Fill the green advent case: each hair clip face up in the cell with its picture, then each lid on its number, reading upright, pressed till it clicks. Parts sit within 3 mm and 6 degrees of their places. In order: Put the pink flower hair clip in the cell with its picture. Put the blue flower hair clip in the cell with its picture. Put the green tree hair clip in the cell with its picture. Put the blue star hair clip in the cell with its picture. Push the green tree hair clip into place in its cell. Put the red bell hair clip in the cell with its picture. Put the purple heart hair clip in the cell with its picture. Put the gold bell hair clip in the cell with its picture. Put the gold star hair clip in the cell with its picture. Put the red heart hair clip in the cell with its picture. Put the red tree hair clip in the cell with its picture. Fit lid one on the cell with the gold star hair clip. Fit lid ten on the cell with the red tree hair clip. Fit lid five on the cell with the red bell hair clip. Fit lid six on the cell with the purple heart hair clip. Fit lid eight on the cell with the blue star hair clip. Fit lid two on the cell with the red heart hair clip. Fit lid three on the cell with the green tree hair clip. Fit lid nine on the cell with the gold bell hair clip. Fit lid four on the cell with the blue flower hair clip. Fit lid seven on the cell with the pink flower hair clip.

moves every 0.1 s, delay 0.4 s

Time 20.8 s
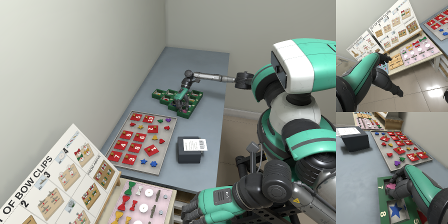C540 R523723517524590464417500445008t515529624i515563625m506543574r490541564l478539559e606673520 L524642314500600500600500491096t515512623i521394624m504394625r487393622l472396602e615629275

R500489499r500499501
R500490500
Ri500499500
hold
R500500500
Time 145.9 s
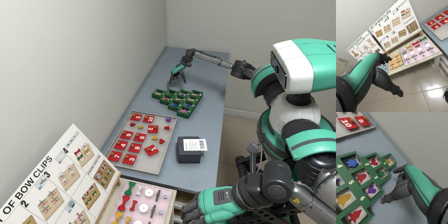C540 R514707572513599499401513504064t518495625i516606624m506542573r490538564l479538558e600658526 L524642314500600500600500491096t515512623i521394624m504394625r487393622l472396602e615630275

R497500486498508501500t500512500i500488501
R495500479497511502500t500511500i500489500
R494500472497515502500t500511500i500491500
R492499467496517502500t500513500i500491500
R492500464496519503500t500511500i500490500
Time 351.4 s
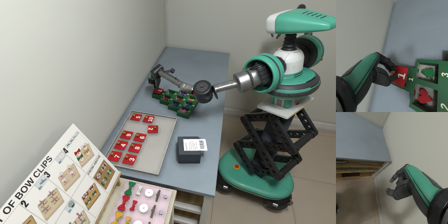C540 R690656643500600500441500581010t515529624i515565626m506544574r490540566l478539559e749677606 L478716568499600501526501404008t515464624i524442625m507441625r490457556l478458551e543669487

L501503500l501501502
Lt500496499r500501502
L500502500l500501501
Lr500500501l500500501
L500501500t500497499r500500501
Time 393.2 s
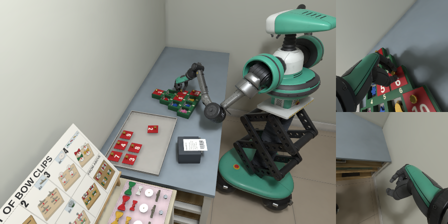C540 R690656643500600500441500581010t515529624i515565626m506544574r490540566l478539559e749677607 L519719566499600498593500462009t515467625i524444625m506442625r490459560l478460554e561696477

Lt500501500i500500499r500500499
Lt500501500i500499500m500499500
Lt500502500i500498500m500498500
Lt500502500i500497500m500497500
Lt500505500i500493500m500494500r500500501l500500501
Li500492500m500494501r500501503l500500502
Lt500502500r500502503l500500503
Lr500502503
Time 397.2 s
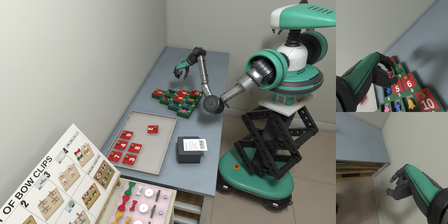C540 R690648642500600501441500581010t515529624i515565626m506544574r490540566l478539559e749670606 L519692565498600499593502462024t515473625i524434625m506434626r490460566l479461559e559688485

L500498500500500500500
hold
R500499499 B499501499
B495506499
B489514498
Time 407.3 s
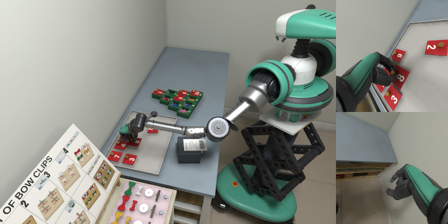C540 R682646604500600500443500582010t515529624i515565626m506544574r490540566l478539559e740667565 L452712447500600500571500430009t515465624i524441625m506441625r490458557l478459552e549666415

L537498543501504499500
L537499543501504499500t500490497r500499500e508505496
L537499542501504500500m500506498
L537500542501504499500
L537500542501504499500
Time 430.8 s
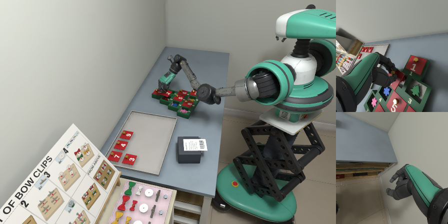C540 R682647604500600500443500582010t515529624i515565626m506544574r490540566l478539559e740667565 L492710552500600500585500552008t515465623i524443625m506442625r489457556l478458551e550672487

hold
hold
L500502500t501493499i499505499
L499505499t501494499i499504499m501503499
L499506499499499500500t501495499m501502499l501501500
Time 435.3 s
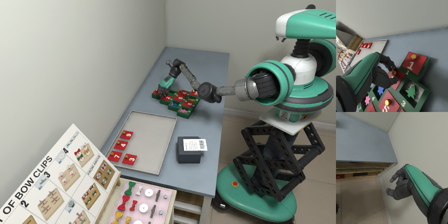C540 R682646604500600500443500582010t515529624i515565626m506544574r490540566l478539559e740667565 L492718552500600499583500556024t515472624i524433626m507433626r490460564l479461557e552672490

L500492500
L500497499
hold
hold
L499496498
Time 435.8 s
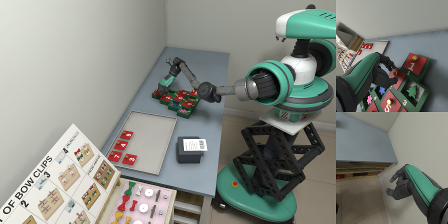C540 R682646604500600500443500582010t515529624i515565626m506544574r490540566l478539559e740667565 L492715552500600499583500556024t515472624i523433626m507433626r490460566l478461559e551671490

L498492493
L494489483500502500500
L490490471
L485492459500503500500
L482494451500504500500
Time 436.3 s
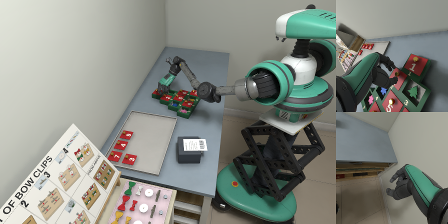C540 R682646604500600500443500582010t515529624i515565626m506544574r490540566l478539559e740667565 L491713551500600499583500556024t515472624i523433626m507433626r490460566l478461559e551671490

L481496447500504500500
L481498446500504500500
L480499446500504499500e492497448
L480500446500504499500
L480500446500503500500
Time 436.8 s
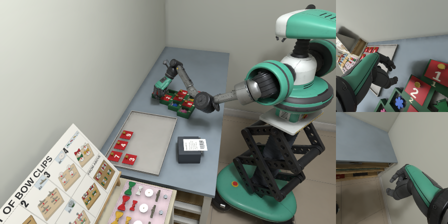C540 R682646604500600500443500582010t515529624i515565626m506544574r490540566l478539559e740667565 L484709533500600499585501552024t515472624i523433626m507433626r490460566l478461559e545675474

L481501446500503500500
L480500446500504500500
L480500446500504500500
L480500446500504500500
L481500446500503500500
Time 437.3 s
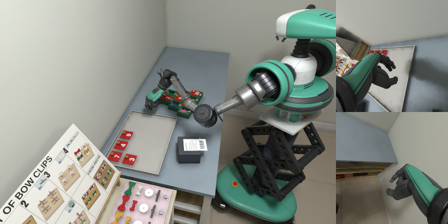C540 R682646604500600500443500582010t515529624i515565626m506544574r490540566l478539559e740667565 L474709504500600500589500546024t515472624i523433626m507433626r490460566l478461559e542675447

L481499447500503500500
L480499447500504500500
L480499446500504500500
L481500446499504500500
L480501446499503500500
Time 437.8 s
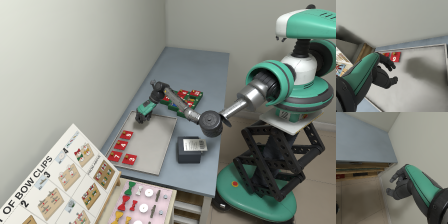C540 R682646604500600500443500582010t515529624i515565626m506544574r490540566l478539559e740667565 L464709476500600500592500540024t515472624i523433626m507433626r490460566l478461559e544666424

L480503447500503500500
L481505448500503501500
L483508451500503501500
L486512460499503500500e502499497
L490516471499503500500e500498499
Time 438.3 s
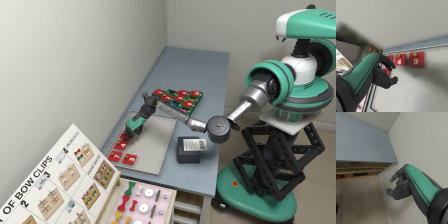C540 R682646604500600500443500582010t515529624i515565626m506544574r490540566l478539559e740667565 L453709449500600500594500533024t515472624i523433626m507433626r490460566l478461559e550663412

L494515485
L498512495
L500507500
hold
hold
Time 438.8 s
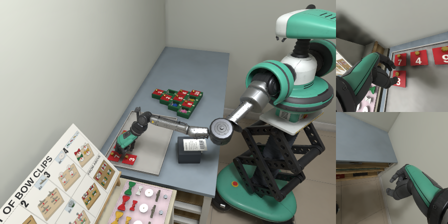C540 R682646604500600500443500582010t515529624i515565626m506544574r490540566l478539559e740667565 L446715428501600500596499527024t515472624i523433626m507433626r490460566l478461559e552664410

hold
L500505500
L499511499
L499514499
L499513499
L500510500501500500500
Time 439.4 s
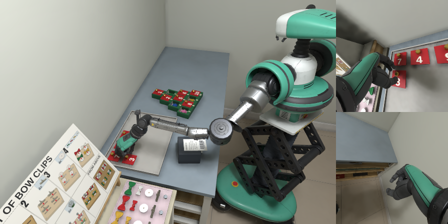C540 R682646604500600500443500582010t515529624i515565626m506544574r490540566l478539559e740667565 L446717428500600500596500527024t515472624i523433626m507433626r490460566l478461559e552665411

L500506500
L500503500
hold
hold
Lt500498501i500504500m500503500
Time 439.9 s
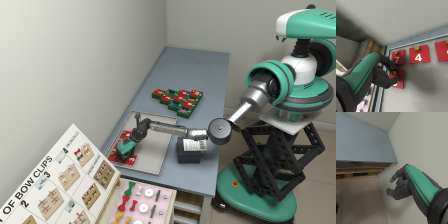C540 R682646604500600500443500582010t515529624i515565626m506544574r490540566l478539559e740667565 L446723427500600500596500527024t515472624i523433626m507433626r490460566l478461559e551666412

Lt500496501i500506500m500506500
Lt500495500i500506500
Lt500493500i500506500m500506500
Lt501496499i500502499m500502499
Lt501492498i500504499m499504499r500500498l501500499
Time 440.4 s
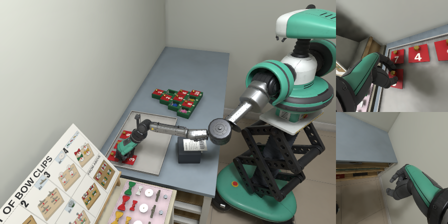C540 R682646604500600500443500582010t515529624i515565626m506544574r490540566l478539559e740667565 L446724427500600501596500527022t515472625i523435626m507435626r490460566l478461559e551667412

Lt501489496i499504498m499505497r500500497l501500497
hold
Lt500493498m500505498r500500497l501500497
Lm500504499r500500497l501500497
Li500504499
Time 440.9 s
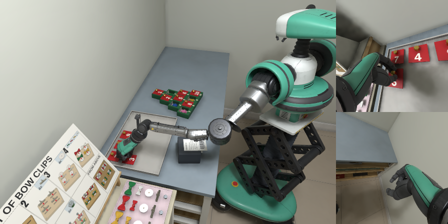C540 R682646604500600500443500582010t515529624i515565626m506544574r490540566l478539559e740667565 L446724427500600501596500527010t515465624i524441625m506440625r490460565l479461559e551667412

L500499500r500500497l500500498
L500497500
L500494500t500493498r500499497l500499498
L500487500
L501480500
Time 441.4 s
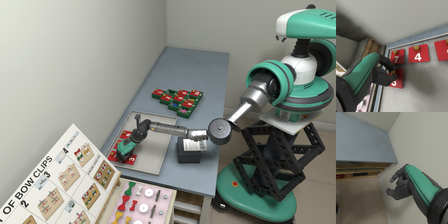C540 R682646604500600500443500582010t515529624i515565626m506544574r490540566l478539559e740667565 L446724427500600501596500527009t515465624i524442625m506440625r490460561l479461554e551667412

L502473503
L504470509500501499500m500504498r500499499l500499499
L509472524
L515478539500502500500e500496497
L519485550499503500500t500492498m500505498r499499499l500499500e499496499
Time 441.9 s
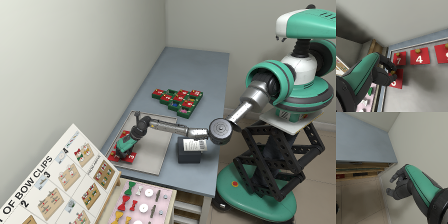C540 R682646604500600500443500582010t515529624i515565626m506544574r490540566l478539559e740667565 L446718427500600501596500527009t515465624i524442625m506440625r490459558l479460552e552665411

L521491554499503500500t500491498i499504499e496496502
L521495555500503499500t501490497i499505499m500506498r500499499
L522499554501503499500r500499499
L521499555501503500500
L521500555501503500500i499504498l500500499e485487512
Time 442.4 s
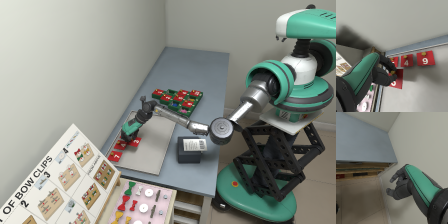C540 R682646604500600500443500582010t515529624i515565626m506544574r490540566l478539559e740667565 L452706445500600500597500524009t515465624i524442625m506441625r490458557l478459551e552663410

L521500555500503499500t501491497m500505497e483485516
L522500554500503499500t501492498m500505498
L521499554t501491497
L521500554501503500500t501490497
L521500555501503500500
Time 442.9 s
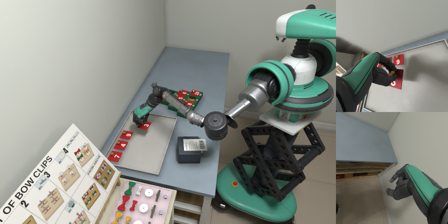C540 R682646604500600500443500582010t515529624i515565626m506544574r490540566l478539559e740667565 L463706474500600500598500519008t514465624i524443625m506441625r490457556l478458551e547660414

L521499556501503500500m499506497
L521499556500503500500
L521499555500503501500
L521499555500503501500t501492497m500505498
L521499555501503500500t501493498i499503499m500504498
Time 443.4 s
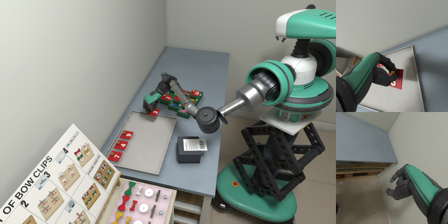C540 R682646604500600500443500582010t515529624i515565626m506544574r490540566l478539559e740667565 L474706502500600500599500515008t514465624i524443625m507440625r490457556l478458550e541665429

L521500555501503500500l501500501
L522500554500503500500
L522501554500503501500m500504499
L521502554
L520506553501502501500e511495544
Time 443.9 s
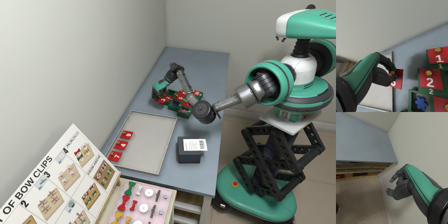C540 R682646604500600500443500582010t515529624i515565626m506544574r490540566l478539559e740667565 L485705531500600500600500510009t514465624i524443625m506441625r490457556l478458550e541674453

L519509549501503500500t501491498m500505498
L514516535t501490497i499504499
L508522520
L503521507t501490497
L501515501500501501500i499505498m500506497
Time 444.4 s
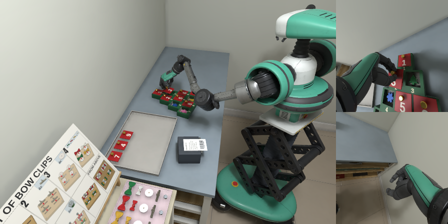C540 R682647604500600500443500582010t515529624i515565626m506544574r490540566l478539559e740667565 L496708559499600500600501505009t514465624i523443625m506441625r490457556l478458551e546674477

L500507499t501492498i499504499m500505498
Lt501494498i499503499m500504498
hold
hold
L500501500501497500500t501494498i500502499m500503499r500500501
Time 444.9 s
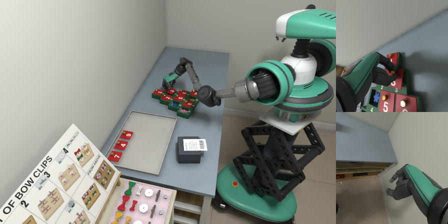C540 R682646604500600500443500582010t515529624i515565626m506544574r490540566l478539559e740667565 L499716567499600500600501503008t514465624i523443625m507441625r490457556l478458551e551675486

L499503500501494501500t501495499m500502499r500500502l500501501
L499504500500494502500t500496499i500501499r500501502l500501502
L499504500500494502500t500497499i500501500r500501502
L500504500r500501502l501501502
L500503500
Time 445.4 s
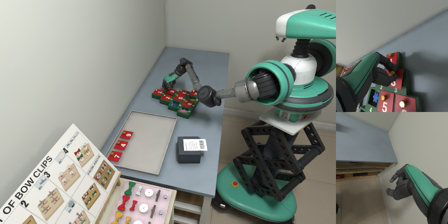C540 R682646604500600500443500582010t515529624i515565626m506544574r490540566l478539559e740667565 L499717567499600501600501506009t515465624i523443625m507441625r490457556l478458551e551675486

Lr500500501
L500501500
hold
hold
L500501500
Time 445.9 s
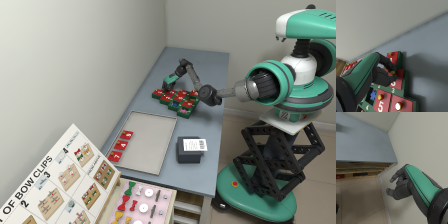C540 R682646604500600500443500582010t515529624i515565626m506544574r490540566l478539559e740667565 L499719567497600500599503513010t515466624i524442625m507440625r490459559l479460554e552675488

L500502499
L500505499
L501509498
L501514497499499499500
L501517496498499499500
L501517496
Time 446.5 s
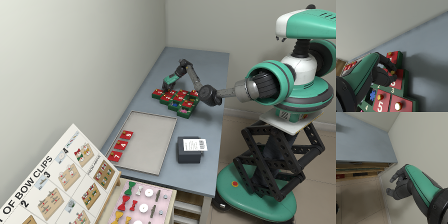C540 R682646604500600500443500582010t515529624i515565626m506544574r490540566l478539559e740667565 L499719567497600501599503513009t515466624i524442625m507440625r490458560l479460554e552675488

hold
hold
L500516497
L499509498498500499500
L498501500499500499500
